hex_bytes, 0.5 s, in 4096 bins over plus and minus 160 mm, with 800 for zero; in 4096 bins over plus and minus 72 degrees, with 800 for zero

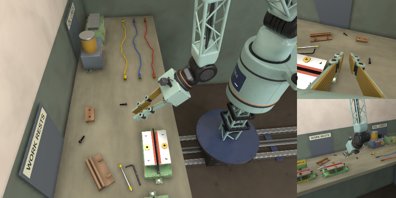R -42 743 540, -73 67 -14, -19 -1 98, 24. Base. Camera 849, 0 77 64, 100 0 0

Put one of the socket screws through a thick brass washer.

762DB1A157518B689ADD8800800800
